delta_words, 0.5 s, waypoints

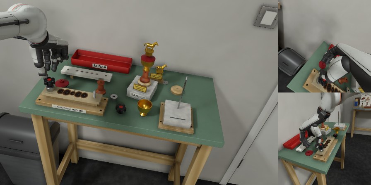R -287 553 770, 0 100 0, 5 0 100, 36, tips 23 43 174, 34 101 178, 9 101 178, -14 57 94, -30 55 85. Camera 1513, 7 62 78, 99 -11 0

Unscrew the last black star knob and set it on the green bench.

R right 19 down 2 near 35 cw 11 open 16t500484503i500500500r500500500l501500499
